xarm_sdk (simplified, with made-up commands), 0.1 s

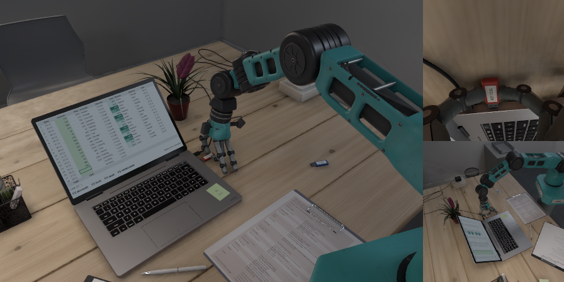R 599 217 6, -11 24 -96, -94 -33 2, 11, tips 0 -16 108, 19 87 107, 0 10 110, -19 88 107. Camera -127 442 676, 74 -23 -63, -29 -96 1
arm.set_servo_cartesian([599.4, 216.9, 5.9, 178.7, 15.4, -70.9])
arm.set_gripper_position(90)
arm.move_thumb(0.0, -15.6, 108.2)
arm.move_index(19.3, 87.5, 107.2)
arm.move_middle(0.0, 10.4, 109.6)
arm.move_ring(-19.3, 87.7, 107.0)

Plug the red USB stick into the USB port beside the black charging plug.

arm.set_servo_cartesian([597.3, 222.3, 5.9, 178.6, 15.5, -70.7])
arm.set_gripper_position(0)
arm.move_thumb(0.0, 1.6, 96.0)
arm.move_index(19.3, 87.9, 106.8)
arm.move_middle(0.0, -15.5, 87.5)
